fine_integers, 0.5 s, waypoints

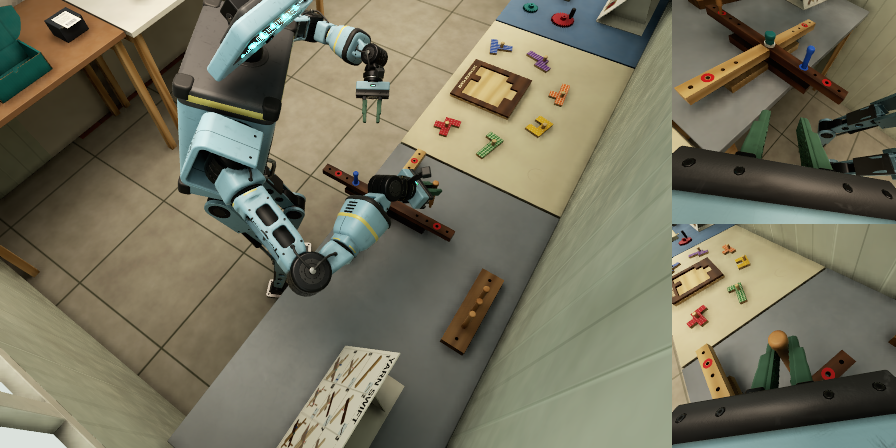R 576 -144 183, 72 41 -56, 50 -87 1, 13. L 380 162 143, 0 -83 -55, -100 0 0, 34. Base. Camera 382 -891 1240, -7 50 -86, 100 8 -4
57613,-14381,18286,-24960,-6688,-13296,1258,37996,16229,14294,16212,-16300,8720,3369,0,0,0

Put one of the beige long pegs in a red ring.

58177,-15910,18181,-24951,-6702,-13276,1158,37986,16214,14303,16222,-16303,8739,3369,0,-1,2
